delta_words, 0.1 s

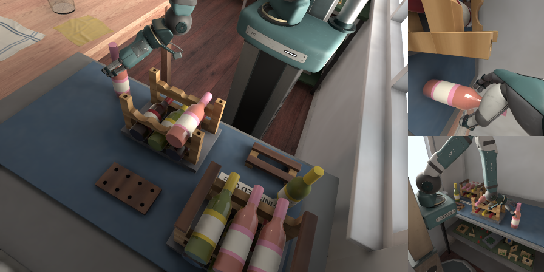R -209 485 599, -67 66 34, -46 -1 -89, 70, tips 15 4 124, 24 89 125, 7 89 125. Base. Camera 1427, 11 81 58, 99 -13 0

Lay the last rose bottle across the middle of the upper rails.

R down 35 tipaway 2 ccw 2 tipleft 3 open 1t500500500i500499500m500500500 B500500500
